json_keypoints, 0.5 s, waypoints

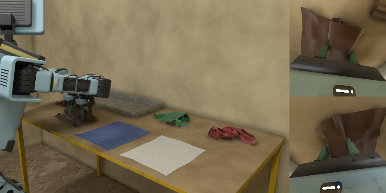R 493 -65 816, 1 0 -100, -100 -1 -1, 51. L 490 56 817, 0 -1 -100, 100 1 0, 51. Base. Camera -471 -1357 1366, 73 63 -26, 65 -76 1
{"right": {"points": [492.6, -64.9, 936.2, 528.7, -65.0, 816.4, 458.0, -65.4, 816.0]}, "left": {"points": [490.1, 57.0, 936.7, 525.4, 56.2, 816.7, 454.4, 55.3, 816.8]}, "base": [0.0, 0.0, 0.000]}

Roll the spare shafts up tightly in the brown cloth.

{"right": {"points": [492.9, -65.4, 936.4, 531.8, -65.0, 816.6, 455.2, -65.4, 816.2]}, "left": {"points": [489.8, 55.3, 937.2, 528.1, 55.1, 817.2, 451.9, 54.9, 817.1]}, "base": [-0.3, 0.3, 0.000]}
